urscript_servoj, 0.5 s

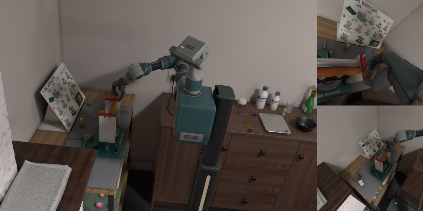R joints 115 89 -115 135 54 -84 81, 419 -339 259, -1 -1 -100, 83 -55 0, 18, tips 15 30 124, 24 63 125, 6 64 126, -10 43 56, -22 42 51. Torso joints 715. Base. Camera 209 1233 1194, -1 -85 -52, -99 -5 10
servoj([2.0008, 1.5451, -2.0014, 2.3498, 0.9390, -1.4633, 1.4198])
rq_move(206)
set_thumb([0.015, 0.030, 0.124])
set_index([0.024, 0.063, 0.125])
set_middle([0.006, 0.064, 0.126])
set_ring([-0.010, 0.043, 0.056])
set_little([-0.022, 0.042, 0.051])
set_torso([0.715])
set_base([0.000, 0.000, 0.0000])

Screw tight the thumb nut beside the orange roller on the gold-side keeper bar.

servoj([1.9657, 1.1449, -2.0282, 2.1051, 1.3085, -1.9648, 2.5310])
rq_move(246)
set_thumb([0.017, 0.042, 0.121])
set_index([0.023, 0.058, 0.124])
set_middle([0.006, 0.057, 0.123])
set_torso([0.713])
set_base([0.000, 0.000, -0.0003])
